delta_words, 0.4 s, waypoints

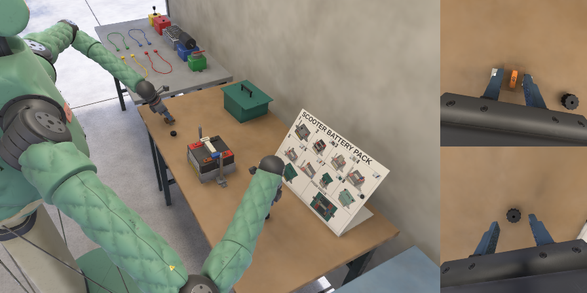R 164 960 752, 0 100 0, 62 0 78, 54. L -277 985 1376, 41 89 21, 45 0 -89, 36. Base. Camera 1018, -1 66 75, 100 1 0

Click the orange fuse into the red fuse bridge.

R right 0 tipaway 0 L right 0 close 36 B500500500
